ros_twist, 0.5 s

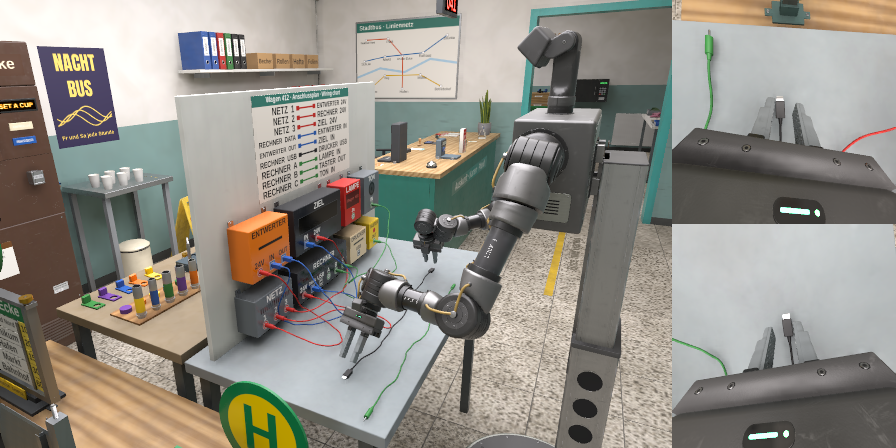R 481 -290 897, 1 -43 -90, -100 -3 0, 27. L 451 443 899, 12 60 -79, 98 -20 -1, 27. Base. Camera -69 1347 1622, 49 -81 -32, -86 -51 -3

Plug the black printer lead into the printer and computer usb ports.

right_twist: {linear: {x: -0.001, y: 0.000, z: -0.029}, angular: {x: 0.00, y: 0.00, z: -0.07}}
right_gripper: {position: 0.027}
left_twist: {linear: {x: 0.000, y: -0.004, z: -0.022}, angular: {x: 0.00, y: 0.00, z: 0.17}}
left_gripper: {position: 0.027}
cmd_vel: {linear: {x: 0.000, y: 0.000}, angular: {z: 0.000}}
